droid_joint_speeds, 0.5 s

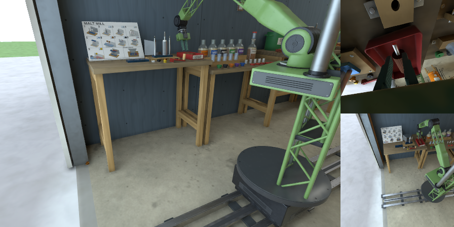R joints 11 54 75 1 71 4, 933 -169 852, -33 8 -94, -26 -96 2, 24. Torso joints 583. Base. Camera -192 1126 1018, 65 -65 -40, -70 -71 1

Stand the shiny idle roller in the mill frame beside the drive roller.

[0.00, -0.01, 0.01, 0.00, 0.00, 1.50, 0.77, 0.000, 0.000, 0.000, 0.000]
